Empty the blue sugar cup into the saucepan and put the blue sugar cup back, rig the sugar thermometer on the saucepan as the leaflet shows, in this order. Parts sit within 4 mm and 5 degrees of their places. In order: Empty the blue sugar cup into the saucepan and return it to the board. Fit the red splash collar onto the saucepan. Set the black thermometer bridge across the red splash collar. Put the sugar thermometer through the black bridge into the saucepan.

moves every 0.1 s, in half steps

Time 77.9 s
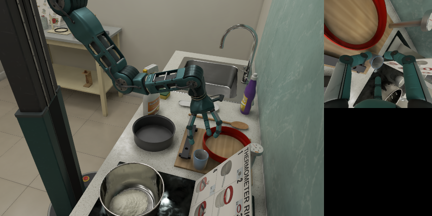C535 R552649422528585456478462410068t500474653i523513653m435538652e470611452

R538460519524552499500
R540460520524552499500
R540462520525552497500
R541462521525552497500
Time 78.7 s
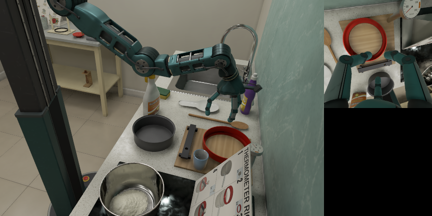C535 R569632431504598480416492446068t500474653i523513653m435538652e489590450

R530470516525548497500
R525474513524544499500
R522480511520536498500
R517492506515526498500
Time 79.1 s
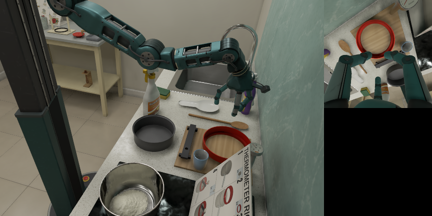C535 R574628434501600496404500473068t500474653i523513653m435538652e494582449

R510506504511516497500
R503516502
R500514500500502500500
R500504500
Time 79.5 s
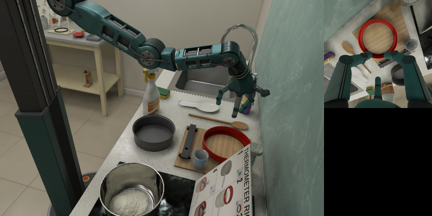C535 R575630434502600499402501479068t500474653i523513653m435538652e494582448

hold
hold
R500504500
R500514500e500514500
R500528500e500532500
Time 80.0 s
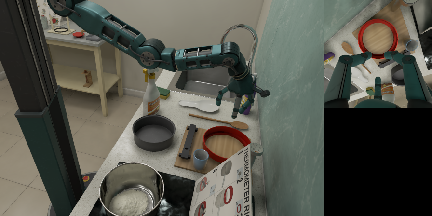C535 R575631434502600499402502479068t500474653i523513653m435538652e494583448

R500542500e500544500
R502550501e500546500
R500554500e498546499
R500548500e498544499
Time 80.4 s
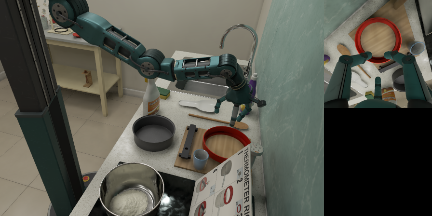C535 R575642434502600499402501479068t500474653i523513653m435538652e494593449

R500544500e500542500
R500542500e500542500
R500540500e500542500
R500540500e500544500
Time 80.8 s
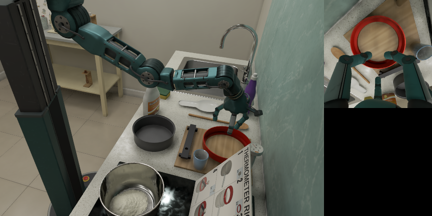C535 R575652434502600499402501479068t500474653i523513653m435538652e494602448

R500542500e500544500
R500538500e500542500
R500524500e500534500
R500508500
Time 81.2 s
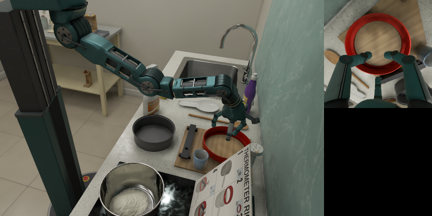C535 R575660434502600499402501479068t500474653i523513653m435538652e494611448

hold
hold
hold
hold
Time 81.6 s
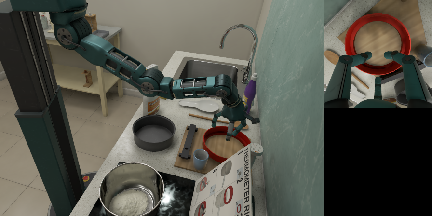C535 R575659434502600499402502479068t500474653i523513653m435538652e494611448

R500522500t500485500i513507500m530483500
R500540500t500479500i518510500m525486500
R500548500t500477500i520512500m513492499
R501546498501500498500t500481500i518510500m495503499
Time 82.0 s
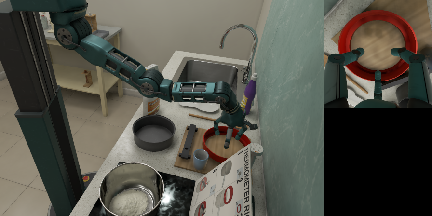C535 R575668434502600499402501479081t500451653i541524653m457525653e494612449

R501542498t500483500i517510500m488507500
R500534500t500483500i516509500m485509500
R500518500500500500500t500484499i515508499m486508499
Rm491505499
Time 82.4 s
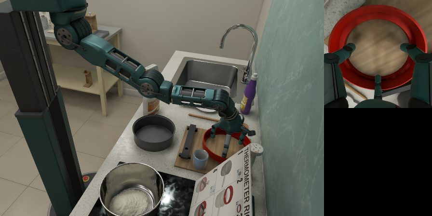C535 R575674434502600500402502479122t500430653i560535653m440535653e494612448

Rm495503500
R500500500i502501500
hold
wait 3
Rt500494500i509505498m491505498
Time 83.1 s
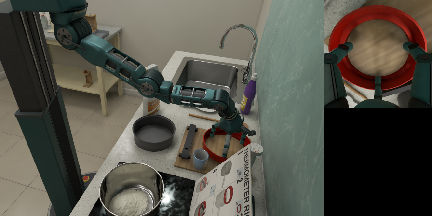C535 R575674434502600500402502479129t500427652i563537652m437537653e494612448

Rt500484495i518511493m481511492
Rt500478491i520511491m480511491
Rt500481491i519511489m481511489
Rt500488494i515509491m485509491
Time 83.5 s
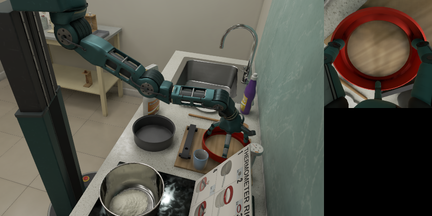C535 R575674434502600500402502479148t500411647i578545647m421545647e494612448

Rt500487493
Rt500486492
Rt500482490i516509490m484509490
Rt500478489
Rt500475487m484509489
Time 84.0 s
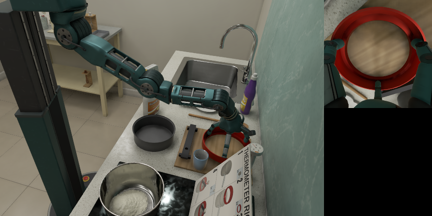C535 R575673434502600500402502479148t500410646i578545648m421545648e493612448

Rt500474485m483510488
hold
hold
R502494501e500494500
R500480500e500480500
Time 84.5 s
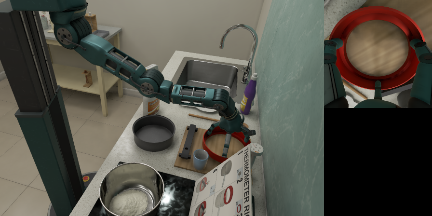C535 R575673434502600500402501479148t500408646i576544649m422545648e494612448

R500462500e500464500
R500450500e500456500
R497440501e500458500
R498442499e500458500
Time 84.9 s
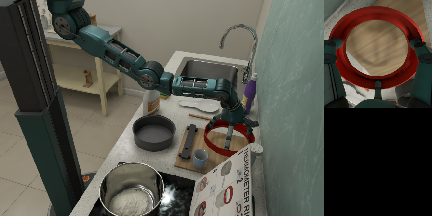C535 R575661434502600500402502479148t500407646i576544650m422545648e493603448

R500454500e500458500
R500460500e500458500
R500456500e500458500
R500456500e500458500
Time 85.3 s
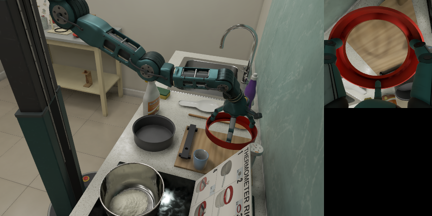C535 R576652434502600500402502479148t500407645i575544650m422545648e493594448

R500458500e500458500
R499460502e500460500
R500464500e500458500
R500476500e500464500
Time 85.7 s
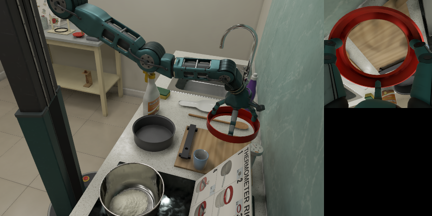C535 R576644434502600500402502479148t500407645i575544650m422545648e493585448

hold
hold
hold
hold
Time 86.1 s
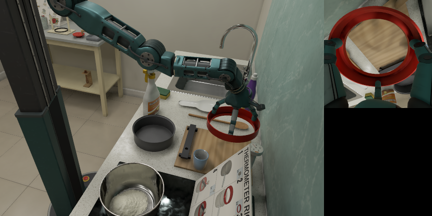C535 R576644434502600500402502479148t500407645i575544650m422545648e494583448

hold
R479498496503498502500
R457496490504496505500
R435496476506496506500
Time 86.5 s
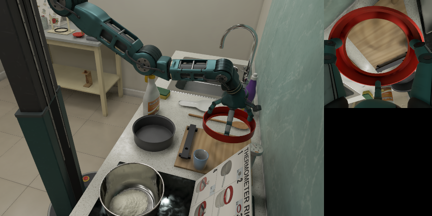C535 R569644433500600502403500477148t500407645i575544650m422545648e490588448

R417490463506498506500
R409488453
R406486447502500501500
R409484442
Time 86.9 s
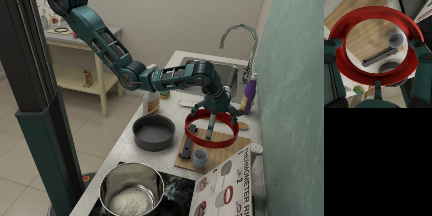C535 R550641422499600504403500476148t500407645i575544650m422545648e478601443

R415484436500502500500
R418486431498502499500
R420488428498502499500
R423492422498504499500
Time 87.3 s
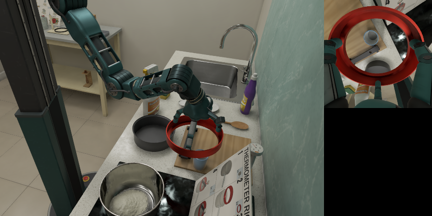C535 R532638407500600503403501478148t500407645i575544650m422545648e467608437

R424494421497506498500
R428498418496508495500
R431502418498510492500
R433504419496510491500
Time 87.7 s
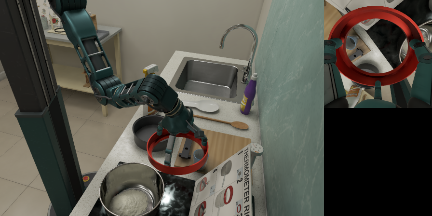C535 R516639389506600501401506484148t500407645i575544650m422545648e457610430

R431504420495508492500
R425504423497504498500
R420502428
R418498435498496503500
